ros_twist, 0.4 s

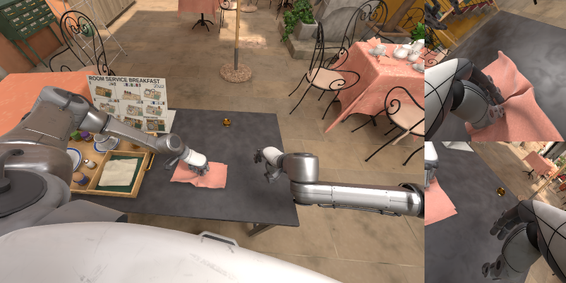R 478 -108 951, 0 0 -100, 85 52 1, 51, tips 13 17 134, 26 84 135, 7 85 135, -11 43 72. L 439 163 835, 0 -2 -100, -12 99 -2, 0, tips 17 -43 132, 25 -59 134, 7 -57 133, -11 -46 61. Base. Head 14 54. Camera 125 18 1574, 56 14 -81, 25 -97 0

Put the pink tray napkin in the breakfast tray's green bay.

right_twist: {linear: {x: 0.001, y: 0.000, z: 0.000}, angular: {x: 0.00, y: 0.00, z: 0.00}}
right_gripper: {position: 0.051}
right_thumb: {thumb_x: 0.000, thumb_y: 0.000, thumb_z: 0.000}
right_index: {index_x: 0.000, index_y: 0.000, index_z: 0.000}
right_middle: {middle_x: 0.000, middle_y: 0.000, middle_z: 0.000}
right_ring: {ring_x: 0.000, ring_y: 0.000, ring_z: 0.000}
left_twist: {linear: {x: -0.001, y: 0.003, z: 0.017}, angular: {x: 0.02, y: -0.01, z: 0.00}}
left_gripper: {position: 0.000}
left_thumb: {thumb_x: 0.002, thumb_y: -0.004, thumb_z: -0.002}
left_index: {index_x: 0.000, index_y: 0.004, index_z: -0.002}
left_middle: {middle_x: -0.001, middle_y: 0.004, middle_z: -0.001}
left_ring: {ring_x: 0.000, ring_y: 0.000, ring_z: 0.000}
cmd_vel: {linear: {x: 0.000, y: 0.000}, angular: {z: 0.000}}
head: {pan: 0.00, tilt: 0.00}
